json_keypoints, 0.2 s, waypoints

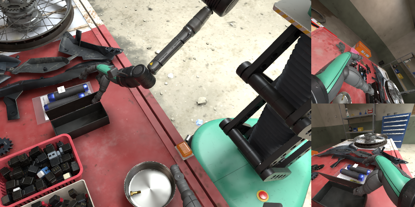R 547 -372 101, 70 -15 -70, 0 -98 21, 88, tips 15 -4 124, 24 98 125, 7 98 125, -10 41 66, -21 40 59. L 574 137 359, 18 -97 -14, -97 -20 13, 96, tips 15 12 123, 21 -106 124, 4 -106 125, -13 -107 122, -28 -104 102. Camera 652 301 841, -29 -54 -79, -88 47 0
{"right": {"points": [463.0, -354.7, 184.4, 547.3, -319.8, 89.7, 547.1, -425.1, 111.9], "thumb": [15.4, -4.4, 124.2], "index": [23.5, 98.4, 125.3], "middle": [6.6, 98.1, 125.5], "ring": [-9.8, 40.6, 65.9], "little": [-21.1, 39.6, 59.1]}, "left": {"points": [551.7, 253.9, 376.3, 517.5, 125.5, 367.0, 630.1, 149.0, 351.6], "thumb": [15.0, 12.0, 123.1], "index": [21.1, -105.6, 124.2], "middle": [4.0, -106.2, 125.3], "ring": [-12.6, -106.9, 121.5], "little": [-28.1, -104.4, 102.2]}}

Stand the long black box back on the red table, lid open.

{"right": {"points": [463.3, -394.3, 189.6, 548.0, -361.8, 94.6, 547.5, -465.9, 118.7], "thumb": [15.4, -4.3, 124.3], "index": [23.3, 98.4, 125.3], "middle": [6.5, 98.3, 125.5], "ring": [-9.8, 40.6, 65.5], "little": [-20.8, 39.6, 59.0]}, "left": {"points": [552.6, 253.3, 376.9, 518.4, 124.8, 367.5, 631.0, 148.3, 352.2]}}
